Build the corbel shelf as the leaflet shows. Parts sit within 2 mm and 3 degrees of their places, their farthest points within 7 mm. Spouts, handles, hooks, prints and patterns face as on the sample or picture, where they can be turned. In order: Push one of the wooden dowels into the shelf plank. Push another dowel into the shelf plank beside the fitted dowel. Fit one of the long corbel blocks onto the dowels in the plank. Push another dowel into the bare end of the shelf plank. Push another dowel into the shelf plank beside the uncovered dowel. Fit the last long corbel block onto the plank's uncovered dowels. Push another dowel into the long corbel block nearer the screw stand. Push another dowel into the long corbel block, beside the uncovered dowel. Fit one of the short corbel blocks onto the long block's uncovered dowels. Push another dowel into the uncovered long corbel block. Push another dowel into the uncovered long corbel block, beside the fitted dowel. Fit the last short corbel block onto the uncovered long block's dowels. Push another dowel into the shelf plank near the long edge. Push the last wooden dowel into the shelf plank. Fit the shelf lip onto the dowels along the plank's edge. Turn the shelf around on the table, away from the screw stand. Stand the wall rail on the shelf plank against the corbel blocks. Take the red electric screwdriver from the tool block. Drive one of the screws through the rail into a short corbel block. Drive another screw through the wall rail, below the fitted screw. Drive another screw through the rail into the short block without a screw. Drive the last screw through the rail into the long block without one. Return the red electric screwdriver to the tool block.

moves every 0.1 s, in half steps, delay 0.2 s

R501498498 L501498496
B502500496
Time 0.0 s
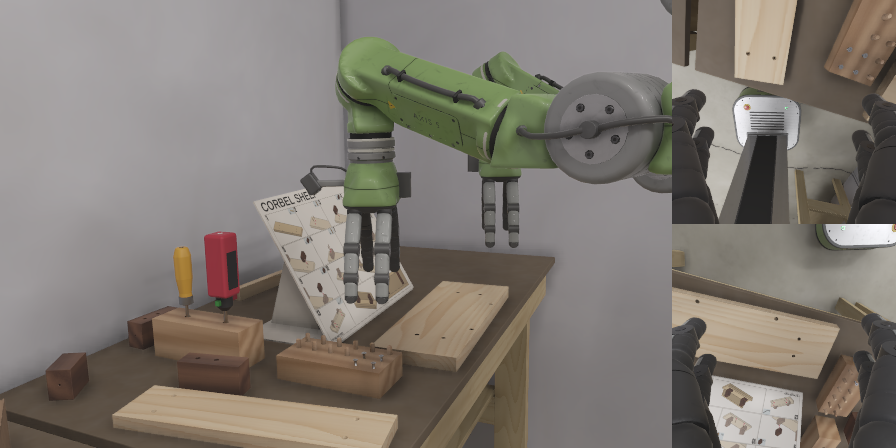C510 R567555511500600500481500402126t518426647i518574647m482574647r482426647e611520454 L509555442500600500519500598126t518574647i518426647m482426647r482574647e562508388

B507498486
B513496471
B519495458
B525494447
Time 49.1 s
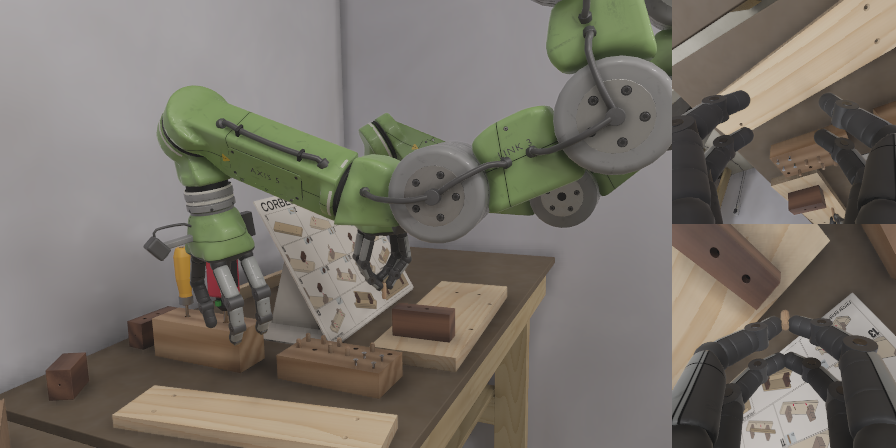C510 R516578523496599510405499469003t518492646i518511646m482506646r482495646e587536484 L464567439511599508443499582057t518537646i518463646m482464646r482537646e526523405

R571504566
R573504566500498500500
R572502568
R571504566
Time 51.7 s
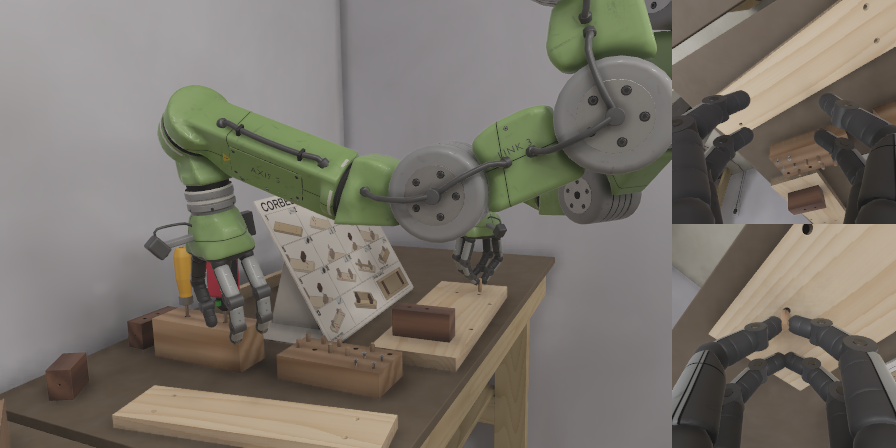C510 R571592575496599510406500467003t518492646i518511646m482506646r482495646e604538498 L464567439511599508443499582057t518537646i518463646m482464646r482537646e526523405

R496504500
hold
hold
R503500499
R503504499
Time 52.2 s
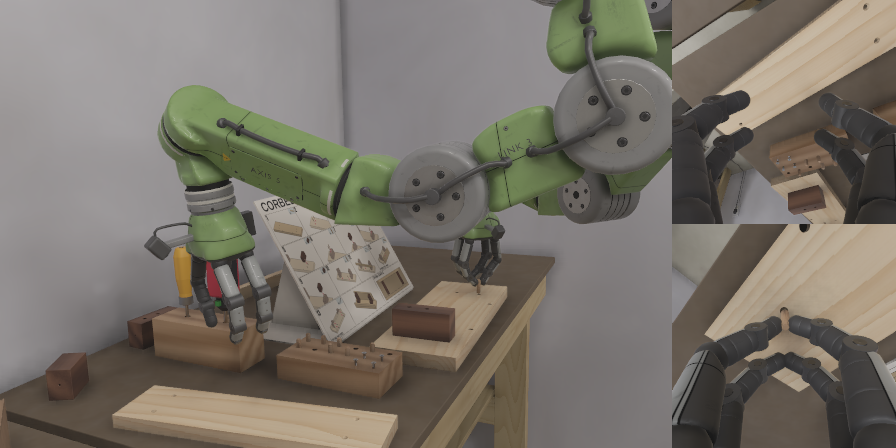C510 R570592575496599510406500467003t518492646i518511646m482506646r482495646e604538499 L464567439511599508443499582057t518537646i518463646m482464646r482537646e526523405

R501506498
R501504498
hold
hold
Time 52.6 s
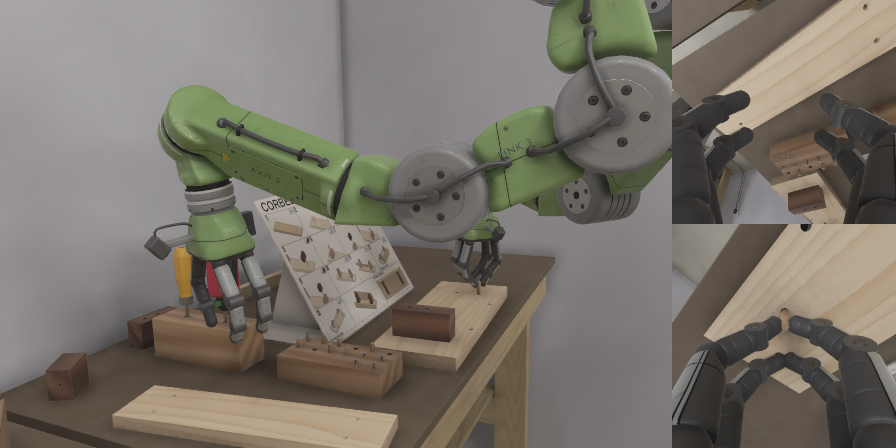C510 R570593575496599510406500467003t518492646i518511646m482506646r482495646e604538499 L464567439511599508443499582057t518537646i518463646m482464646r482537646e526523405

hold
R501504498t501522487i500469482m500471481r500528481
R501506498t500524486i500467480m500468479r500531479
R501506498t500508496i500488495m500488494r500511494
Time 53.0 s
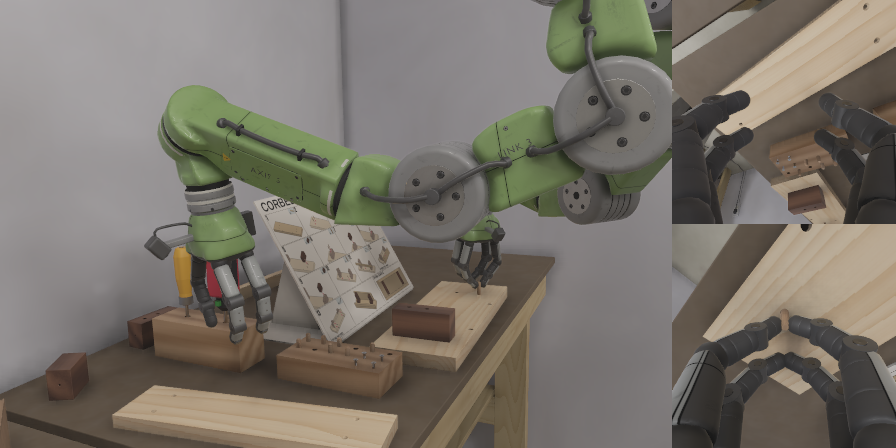C510 R570594575496599510406500467003t518492646i518511646m482506646r482495646e604538498 L464567439511599508443499582057t518537646i518463646m482464646r482537646e526523405

Rt500499501i500501501m500501501r500499501
R499496497t500498501i500502501m500502501r500498501
R500486496t500497500i500503500m500503500r500498500
R501480498t500498499i500503499m500503499r500498499
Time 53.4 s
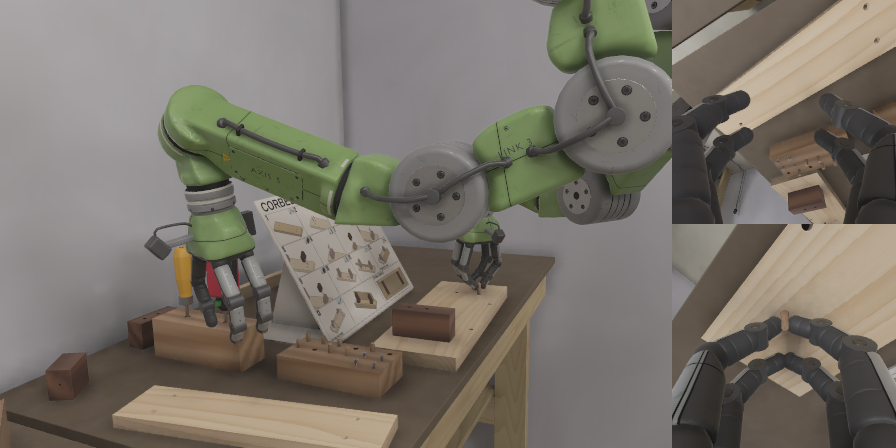C510 R570594575496599510406500467003t518492646i518511646m482506646r482494645e604538499 L464567439511599508443499582057t518537646i518463646m482464646r482537646e526523405

R501480498t500497499i500504500m500504500r500496500
R501486498t500497500i500502500m500505500r500495500
R501494498i500500501r500495501
Rm500503500r500496501
